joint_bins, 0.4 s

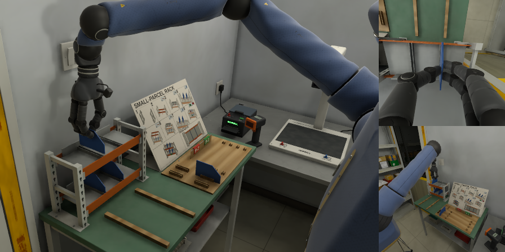R joints 121 2 -118 72 -69 39 70, 874 120 274, 0 7 -100, 0 100 7, 0, tips 0 -11 175, 15 8 177, -15 8 177. Torso joints 608. Base. Camera 150 787 769, 43 -79 -44, -86 -50 6

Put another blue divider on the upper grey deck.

126 127 127 126 130 126 126 0 128 128 128 128 128 128 128 128 128 128 128 128 128
